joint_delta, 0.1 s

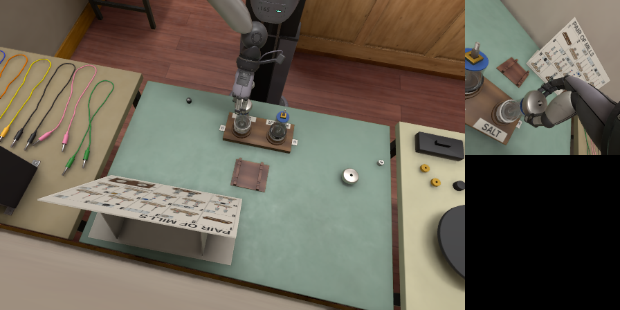R joints 136 22 44 126 71 55 -68, 446 -25 182, -1 -1 -100, 99 -11 -1, 47, tips 14 9 104, 20 68 105, 5 69 105, -8 30 52. Torso joints 808. Base. Camera 938 32 897, -40 -7 -91, -21 98 2

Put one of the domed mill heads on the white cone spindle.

R500500500500500500499503t500498500i500503500m500502500r500500500 B500500500
